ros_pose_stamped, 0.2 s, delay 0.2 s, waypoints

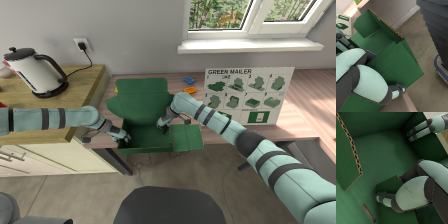R 451 52 844, 6 -6 -100, -32 94 -7, 0, tips 22 33 104, 16 41 105, 4 42 103. L 357 244 839, -16 -3 -99, -9 100 -2, 4, tips 15 -30 103, 19 -46 104, 4 -47 103. Base. Head 4 46. Camera 116 7 1406, 63 5 -78, 7 -100 -1
right_pose: {position: {x: 0.4510, y: 0.0517, z: 0.8439}, orientation: {x: -0.165, y: 0.985, z: -0.033, w: 0.025}}
right_gripper: {position: 0.0000}
right_thumb: {thumb_x: 0.0220, thumb_y: 0.0325, thumb_z: 0.1042}
right_index: {index_x: 0.0165, index_y: 0.0408, index_z: 0.1049}
right_middle: {middle_x: 0.0037, middle_y: 0.0418, middle_z: 0.1030}
left_pose: {position: {x: 0.3566, y: 0.2439, z: 0.8395}, orientation: {x: 0.044, y: -0.996, z: 0.014, w: 0.079}}
left_gripper: {position: 0.0038}
left_thumb: {thumb_x: 0.0154, thumb_y: -0.0304, thumb_z: 0.1032}
left_index: {index_x: 0.0186, index_y: -0.0464, index_z: 0.1038}
left_middle: {middle_x: 0.0038, middle_y: -0.0472, middle_z: 0.1032}
base: {forward: 0.0000, left: 0.0000, turn_left: 0.000}
head: {pan: 0.073, tilt: 0.807}

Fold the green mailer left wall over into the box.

right_pose: {position: {x: 0.4508, y: 0.0537, z: 0.8339}, orientation: {x: -0.153, y: 0.987, z: -0.034, w: 0.024}}
right_thumb: {thumb_x: 0.0222, thumb_y: 0.0315, thumb_z: 0.1042}
right_index: {index_x: 0.0164, index_y: 0.0419, index_z: 0.1050}
right_middle: {middle_x: 0.0037, middle_y: 0.0437, middle_z: 0.1030}
left_pose: {position: {x: 0.3624, y: 0.2463, z: 0.8375}, orientation: {x: 0.027, y: -0.988, z: 0.009, w: 0.149}}
left_gripper: {position: 0.0000}
left_thumb: {thumb_x: 0.0158, thumb_y: -0.0528, thumb_z: 0.0931}
left_index: {index_x: 0.0167, index_y: -0.0318, index_z: 0.0964}
left_middle: {middle_x: 0.0039, middle_y: -0.0434, middle_z: 0.1016}
